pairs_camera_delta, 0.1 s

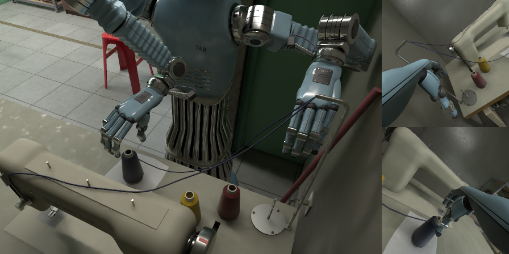R -168 46 766, -18 82 54, -59 35 -73, 83, tips 16 40 127, 25 139 127, 6 139 127, -11 140 123, -28 142 106. L 243 10 641, -1 73 68, 43 -61 67, 108, tips 16 -23 126, 25 -155 127, 6 -155 127, -11 -156 122, -28 -156 103. Camera 701, 1 -73 -68

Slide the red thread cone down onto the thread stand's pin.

R: position x=+10 y=-34 z=-20 rotation rx=+0.1 ry=+0.0 rz=+0.1 grip=+1 thumb thumb_x=+0 thumb_y=-2 thumb_z=+0 index index_x=+0 index_y=+0 index_z=+0 middle middle_x=+0 middle_y=+1 middle_z=+0 ring ring_x=+0 ring_y=+0 ring_z=+0 little little_x=+0 little_y=+0 little_z=+0 | L: position x=+0 y=+0 z=+0 rotation rx=-0.1 ry=+0.0 rz=+0.0
